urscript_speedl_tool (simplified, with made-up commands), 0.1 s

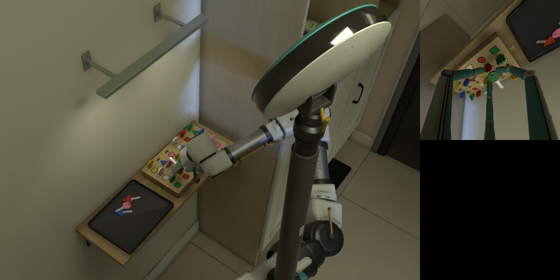R -61 1413 1136, -24 88 42, -91 -35 21, 32, tips 0 -22 199, 20 11 199, -20 10 199. Base. Camera 1514, 2 74 67, 100 -3 0

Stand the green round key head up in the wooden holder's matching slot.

speedl(in_tool([-0.150, -0.051, 0.045, -0.28, -0.20, -1.95]), a=5)
rq_move(212)
set_thumb([0.000, 0.000, 0.000])
set_index([0.000, 0.000, 0.000])
set_middle([0.000, 0.000, 0.000])
set_base([0.000, 0.000, 0.00])
